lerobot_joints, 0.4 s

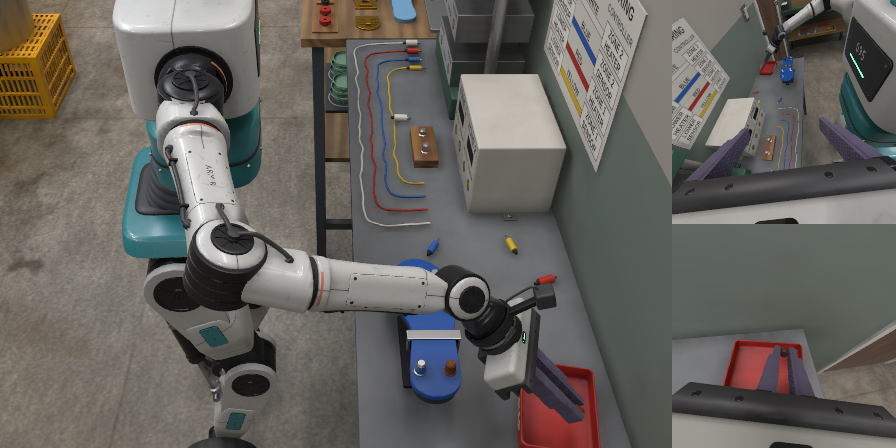R joints 83 83 -100 89 -123 36 47, 561 -596 73, 65 -24 -72, -34 -94 0, 14. L joints 54 64 -3 127 -55 93 -17, 318 175 362, 18 -73 -66, -98 -14 -12, 128. Torso joints 384. Base. Camera 185 -1132 956, 6 73 -69, 100 -8 0
{"right_j1.pos": 82.9, "right_j2.pos": 83.1, "right_j3.pos": -100.3, "right_j4.pos": 89.5, "right_j5.pos": -122.9, "right_j6.pos": 36.3, "right_j7.pos": 46.7, "right_grip.pos": 11, "left_j1.pos": 54.0, "left_j2.pos": 63.9, "left_j3.pos": -3.2, "left_j4.pos": 127.3, "left_j5.pos": -55.4, "left_j6.pos": 92.6, "left_j7.pos": -16.9, "left_grip.pos": 100, "t1.pos": 384.1, "forward.pos": 0.0, "left.pos": 0.0, "turn_left.pos": 0.0}

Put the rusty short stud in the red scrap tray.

{"right_j1.pos": 79.8, "right_j2.pos": 82.0, "right_j3.pos": -101.2, "right_j4.pos": 88.2, "right_j5.pos": -126.2, "right_j6.pos": 32.9, "right_j7.pos": 50.5, "right_grip.pos": 0, "left_j1.pos": 53.9, "left_j2.pos": 63.9, "left_j3.pos": -3.2, "left_j4.pos": 127.3, "left_j5.pos": -55.4, "left_j6.pos": 92.6, "left_j7.pos": -16.9, "left_grip.pos": 100, "t1.pos": 384.1, "forward.pos": 0.0, "left.pos": 0.0, "turn_left.pos": 0.0}
